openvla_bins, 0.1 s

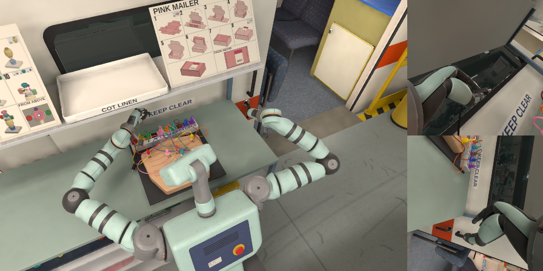R 250 -95 1275, 35 1 94, -85 -41 33, 16, tips 12 19 104, 13 59 105, 6 37 62. L -276 -106 1264, 36 -26 90, -12 94 32, 1, tips 14 -30 104, 13 -49 105, 5 -38 53. Base. Camera 1096, -2 -65 -76

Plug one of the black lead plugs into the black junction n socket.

128 128 128 128 128 128 53 128 128 128 128 128 128 128 128 128 126 123 134 126 117 110 0 128 128 128 128 128 128 128 128 128 128 128 128
